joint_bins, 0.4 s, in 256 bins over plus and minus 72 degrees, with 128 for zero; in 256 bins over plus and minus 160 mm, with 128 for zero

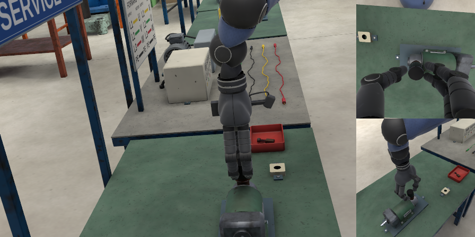R joints 116 12 -114 89 -72 25 75, 807 41 146, -1 0 -100, -1 100 0, 41, tips 0 -32 176, 15 31 178, -15 32 178. Torso joints 591. Base. Camera 733 1033 667, 18 -91 -37, -98 -14 -14

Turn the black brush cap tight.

134 125 118 129 138 133 55 69 128 128 128 128 128 128 128 128 128 128 128 128 128
